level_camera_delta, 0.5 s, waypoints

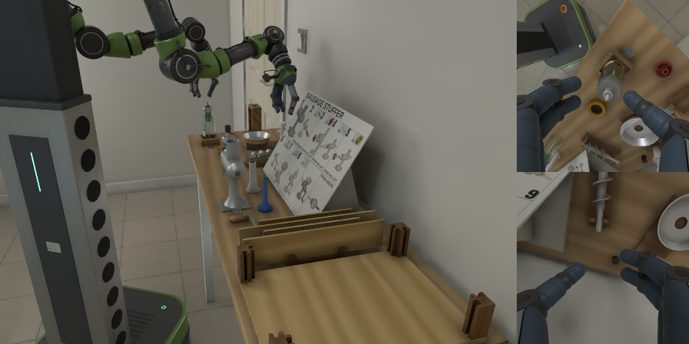R 90 364 1396, 3 100 -4, -58 5 81, 37, tips 0 -28 145, 12 27 147, -12 27 147. L -213 345 1572, -12 99 -12, 67 17 73, 45, tips 0 31 145, 12 -31 146, -12 -31 146. Base. Camera 545, 0 40 92, 100 1 0

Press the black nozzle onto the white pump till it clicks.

R551622555505482503501t500500500i500501500m500501500 L357505539499475500505t500503500i500499500m500499500 B500500500
